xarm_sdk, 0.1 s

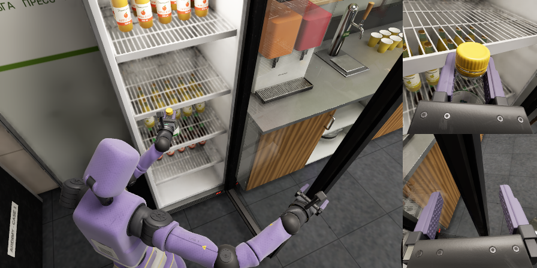R 354 -627 349, 87 -43 -24, -45 -89 -6, 68. L 532 32 347, 96 28 6, 28 -96 0, 30. Camera -157 -414 1148, 60 25 -76, 38 -93 -1
right.set_servo_cartesian([354.0, -627.3, 348.8, -166.0, -76.0, -40.6])
right.set_gripper_position(850)
left.set_servo_cartesian([532.1, 31.8, 347.0, -0.7, -86.8, -163.3])
left.set_gripper_position(377)

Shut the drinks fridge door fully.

right.set_servo_cartesian([359.5, -632.4, 328.1, -162.6, -81.7, -46.9])
left.set_servo_cartesian([532.0, 31.8, 402.2, 0.6, -86.5, -164.6])
left.set_gripper_position(5)
